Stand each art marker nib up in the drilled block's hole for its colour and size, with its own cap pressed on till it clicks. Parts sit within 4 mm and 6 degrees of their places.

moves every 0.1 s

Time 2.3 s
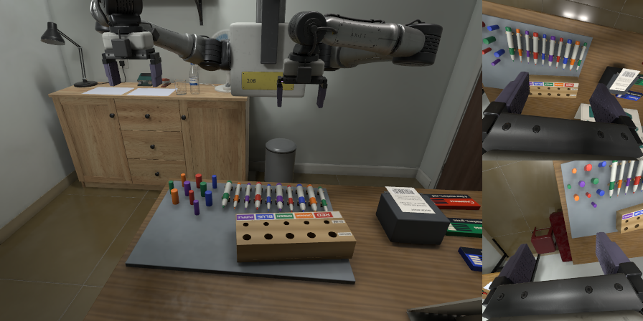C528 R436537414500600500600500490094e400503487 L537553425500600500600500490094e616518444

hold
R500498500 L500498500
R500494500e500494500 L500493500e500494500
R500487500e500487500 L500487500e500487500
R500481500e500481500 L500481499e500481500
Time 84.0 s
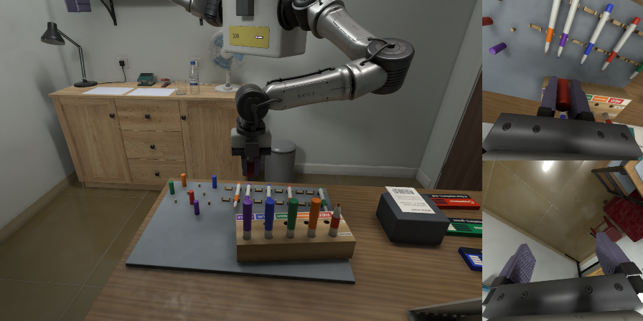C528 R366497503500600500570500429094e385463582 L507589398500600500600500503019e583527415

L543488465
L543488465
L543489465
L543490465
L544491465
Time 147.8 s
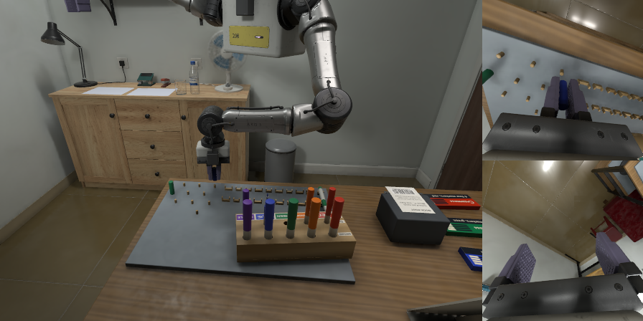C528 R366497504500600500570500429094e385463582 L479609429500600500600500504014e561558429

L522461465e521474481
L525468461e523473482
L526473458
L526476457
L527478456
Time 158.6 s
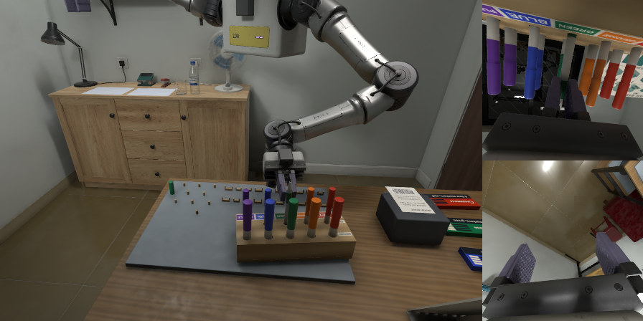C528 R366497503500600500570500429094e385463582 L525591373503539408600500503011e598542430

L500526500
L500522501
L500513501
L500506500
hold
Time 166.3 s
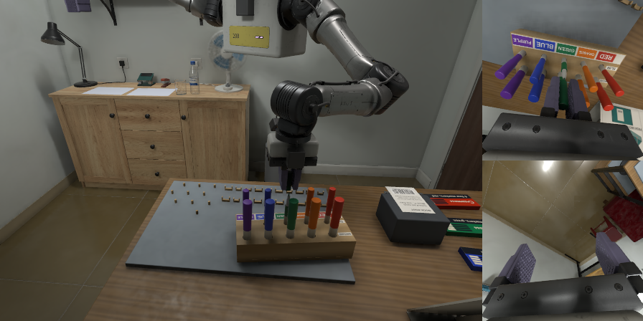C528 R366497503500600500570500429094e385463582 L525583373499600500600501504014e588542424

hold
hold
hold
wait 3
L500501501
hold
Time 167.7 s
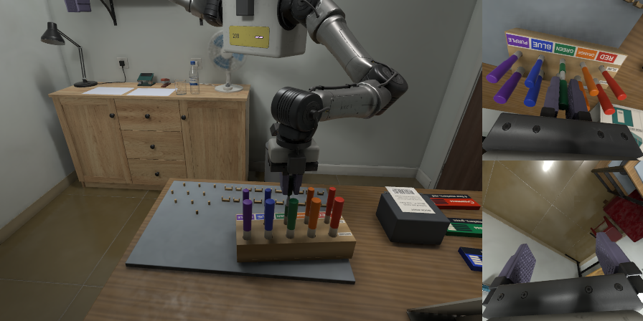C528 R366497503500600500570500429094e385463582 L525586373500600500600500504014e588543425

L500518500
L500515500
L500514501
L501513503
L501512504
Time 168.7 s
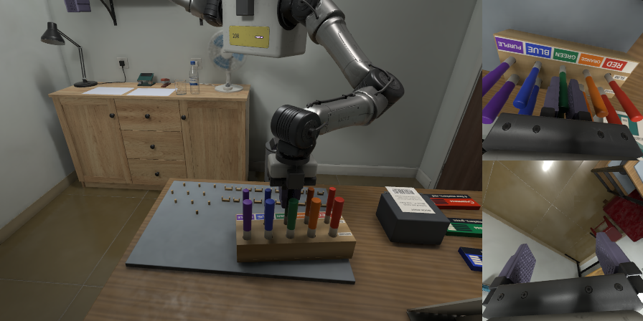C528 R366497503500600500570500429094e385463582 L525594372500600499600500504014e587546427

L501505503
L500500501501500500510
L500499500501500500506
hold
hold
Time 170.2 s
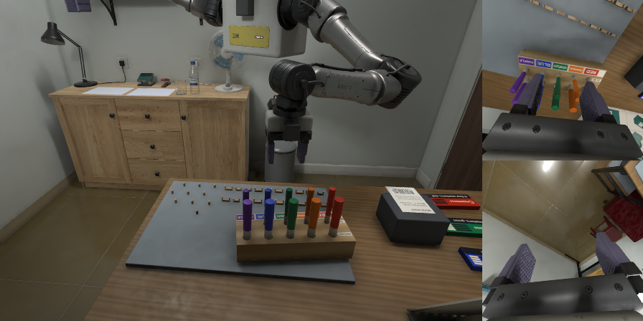C528 R366497503500600500570500429094e385463582 L525575390500600500600500504060e596539427

hold
hold
hold
hold
hold
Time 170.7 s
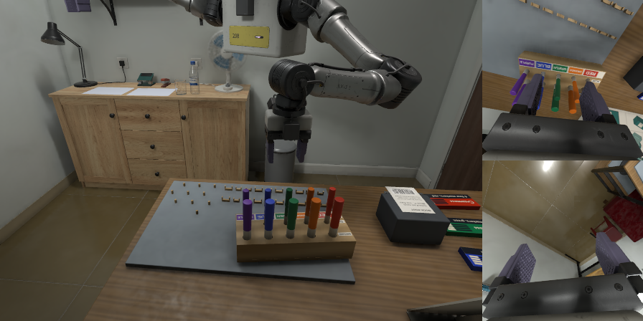C528 R366497503500600500570500429094e385463582 L525575390500600500600500504060e597539427

hold
hold
hold
hold
hold
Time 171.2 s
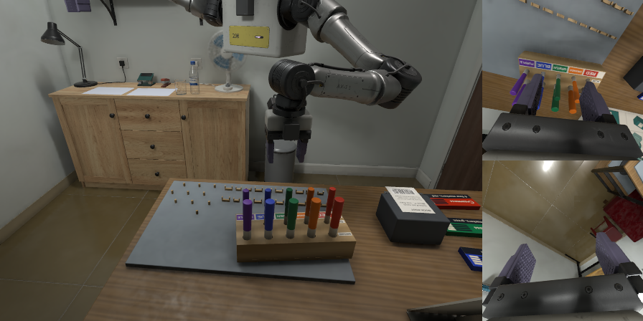C528 R366497503500600500570500429094e385463582 L525575390500600500600500504060e597539427

done
